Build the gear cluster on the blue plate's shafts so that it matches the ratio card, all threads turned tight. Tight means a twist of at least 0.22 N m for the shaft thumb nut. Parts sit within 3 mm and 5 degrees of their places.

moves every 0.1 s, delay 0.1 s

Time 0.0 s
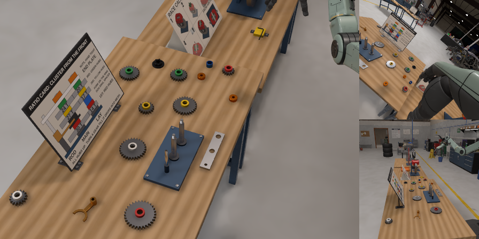C548 R594770628500600500404500526115t519487648i527625649m505626650r484626645e629750548

hold
Rm500498500
Ri497500500m500477498r500488501
Ri495500500m501448482r500451492
Ri493500499m502437455r502431465
Rm502456451r503443438
Rm502482466r504475447
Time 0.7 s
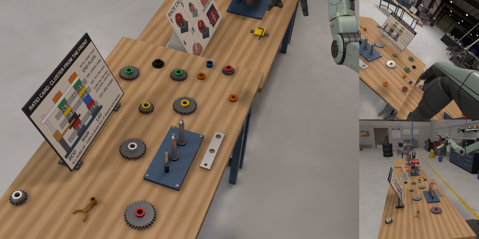C548 R594770628500600500404500526091t519487648i522623649m506570628r483573634e629750548

Rm501496487
Rm500499493r500500492
Rm500500495
R499499498m500500496
R497498496
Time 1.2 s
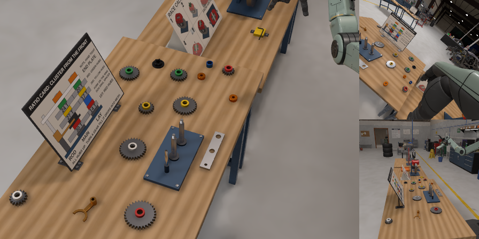C548 R594770628500600500404500526081t520487647i520621650m508553591r487548580e629750548

R493498491
R487499485
R479504476
R471509466499500500500
R467513461
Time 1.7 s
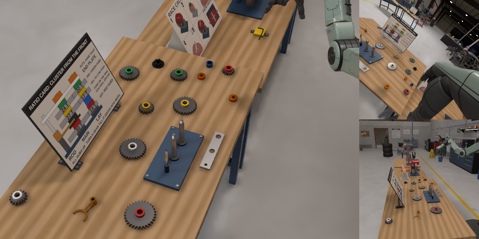C548 R588770621500600500404500526081t520487647i520621650m508553590r487548580e626756544

R466516460
R467517461
R468518462498500501500
R468519462
R468519462
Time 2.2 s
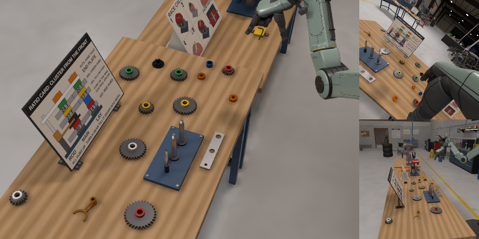C548 R570779599500600499404500527081t520487647i520621650m508553590r487548580e617773529

R468519462499500500500
R468520462498500500500
R468520462
R469520462
R469520463499500501500
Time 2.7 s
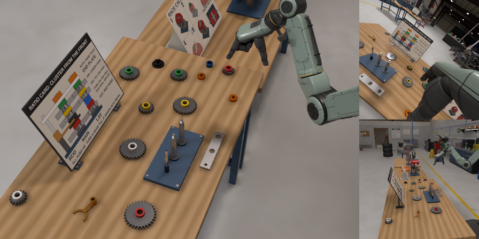C548 R552790577500600497404500527081t520487647i520621650m508553590r487548580e610784513

R469521462
R469521463499500501500
R468521463
R469521463499500500500
R469521462498500501500
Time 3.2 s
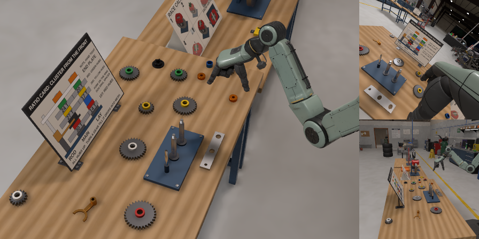C548 R534802556499600496404500527081t520487647i520621650m508553590r487548580e607791497

R469521463
R469521463
R469521462499500501500
R469522462
R469521463
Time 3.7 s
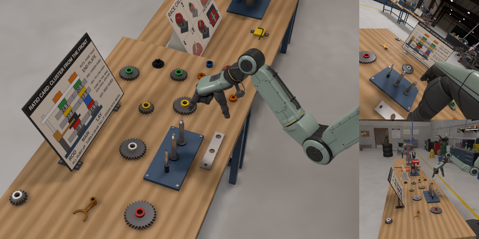C548 R517813535498600494404500527081t520487647i520621650m508553590r487548580e606795484

R469521463499500501500
R469522463
R469522463499500501500
R469521463
R469521464
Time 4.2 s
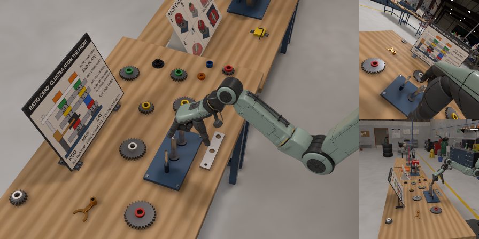C548 R500826514498600492404500527081t520487647i520621650m508553590r487548580e603796476

R469522464499501501500
R468522463
R468521463499500501500
R469521463
R469521463
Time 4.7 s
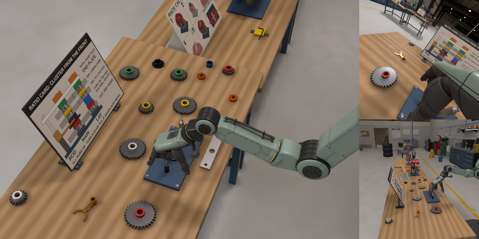C548 R484837495498600491404501528081t520487647i520621650m508553590r487548580e595794470

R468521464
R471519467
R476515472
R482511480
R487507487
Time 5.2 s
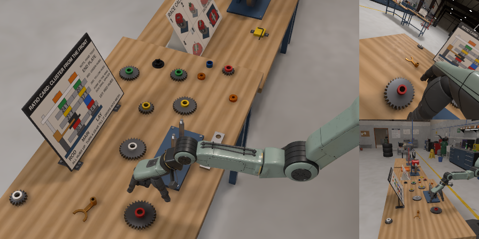C548 R466849473498600491404501528081t520487647i520621650m508553590r487548580e583789465

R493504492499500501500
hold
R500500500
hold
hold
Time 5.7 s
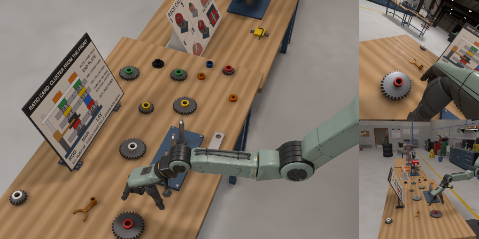C548 R463852469497599490404500528081t520487647i520621650m508553590r487548580e580787464

R498500498
R494500494
R491500490
R488500486
R485502482
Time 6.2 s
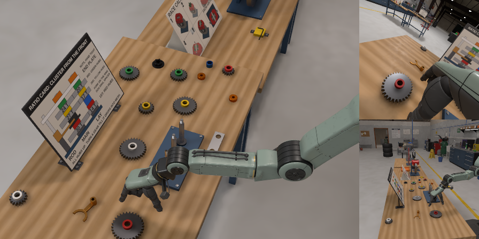C548 R460852467497599490404500528081t520487647i520621650m508553590r487548580e578786463

R483504479
R484507480
R488509485
R492513490
R495518495500501501500
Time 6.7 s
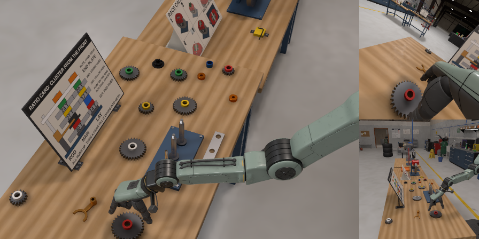C548 R452855457498599490404500528081t520487647i520621650m508553590r487548580e568778459

R498519497
R499518497
R499513498
R499507499
R500503500
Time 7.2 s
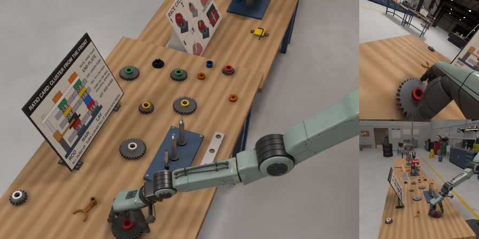C548 R451864455497599490404500528081t520487647i520621650m508553590r487548580e561772458

hold
Ri500505498
Rt500502501i500499500
Rt500505501i500496500
Ri500501500
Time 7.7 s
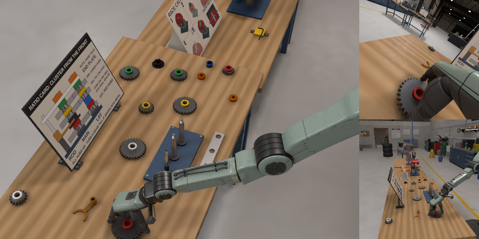C548 R450865455496599490404499528079t520488648i520619650m508553590r487548580e560771458

Rt500502500
Rt500517504i500486503m500500498r500500498
Rt500532505i501467504m500499496r500500496
Rt500543504i502456502
Rm500500496r500500496
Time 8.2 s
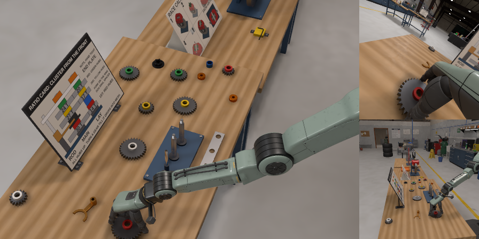C548 R450865454496599490404499528072t520492649i520615651m508552588r487548578e560771457

Rt501541502m500500496r500500497
Rm500500496r500500497
Rm500500496r500500497
hold
R501501500m500500496r500501497
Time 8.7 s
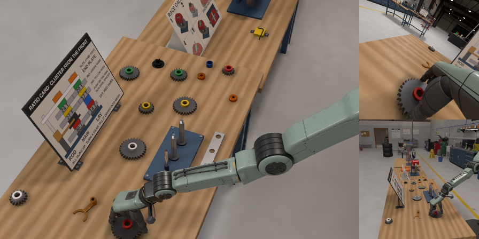C548 R450865455497599490404500528070t520494649i520614652m508552581r487548572e560771457

R501499500
R500496500
R500492500m500501498r500501498
R500487501
R499484501500501500500
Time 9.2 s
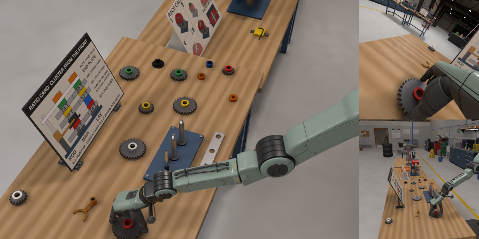C548 R451864455497599490404500528069t519495650i520614652m508553576r487550569e562773457

R500483504500502500500m500501500r499502499
R505489507500503499500t501532500i502476497
R509487513500505499500t500510499i501487497
R512480519500508499500t500504498
R515475524499511499500t501503497i501499498
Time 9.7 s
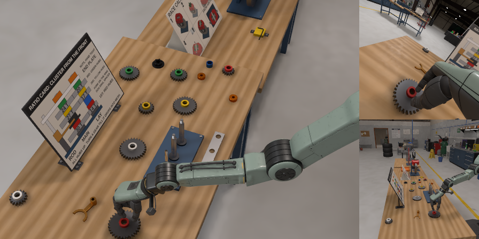C548 R453854459496599491406499535008t520537651i522573651m508554576r486552567e568779458

R511482519500509499500t499458498i497525493m500499514r501496513
R505494508t499461499i497524491
R500501501500501500500t499474498
Rt500493498i500502492
Rt500501499i501497492
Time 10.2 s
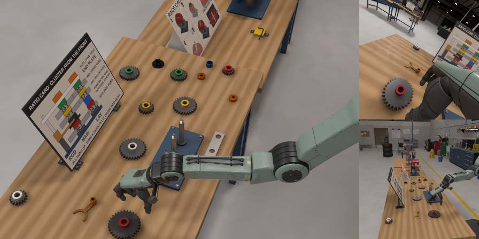C548 R456848465495599491410499544053t520502649i520596641m508553590r487548580e574783460

R501499500t500504500i502496492
Rt500506500i502496494
Rt500506500i501496496
Rt500506498i501496498
R500500500t500508493i500496500
